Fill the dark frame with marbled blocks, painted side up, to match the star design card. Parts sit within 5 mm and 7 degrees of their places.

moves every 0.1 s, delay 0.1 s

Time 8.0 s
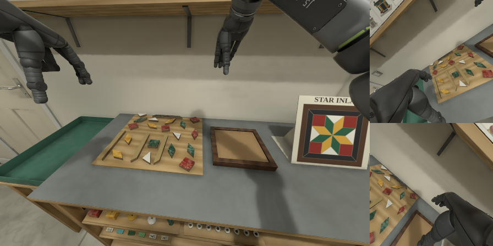C534 R529518361500600500501500600096t515488623i521606624m504606625r487607622l472604602e576512289 L436521317501600500501500400095t515509624i524400625m506397625r490460566l479461560e384526271 E500526

L503522514500488500500t500487500i500511500m500512500e497495492
L504528517500484500500t500488500i500512500m500512500e499494494
L505533519501482500500t500488500i500512500m500512500e501494497
L505537521501481501500t500487500i500512500m500512500e504495502
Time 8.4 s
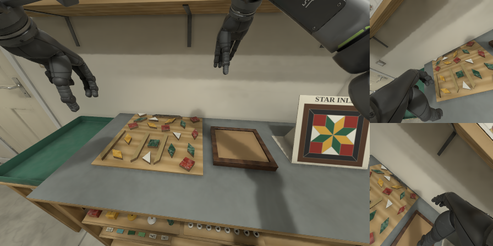C534 R529518361500600500501500600096t515488623i521606624m504606625r487607622l472604602e575512289 L438531323501600499520499402063t515493624i524418625m506413625r490460566l479461560e383524268 E500526

L505537522500481501500t500489500i500507500m500512500e507499509
L505537522500481500500t500490500i500505500m500510500e510504516
L505538522500481500500t500498500i500504500m500505500e512506519
L505538521501481500500t500497500m501503500e514500516
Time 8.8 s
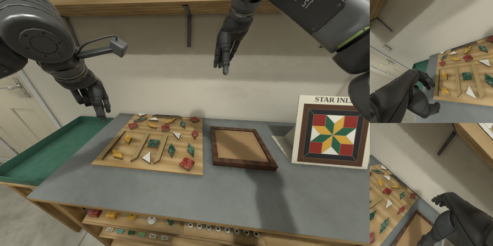C534 R529518361500600500501500600096t515488623i521606624m504606625r487607622l472604602e575512289 L439547332500600500545499411037t515480624i524427625m506428625r490460566l479461560e385524271 E500526

L505537521501481500500t500499500i500501500e516498516
L505537521501481501500t500492499i499504499m500504499r500500499l500500499e518501519
L504538522500481501500t500499500i500501500m500501500r500499500l501500500
L504538521500481500500t500499500i500499500
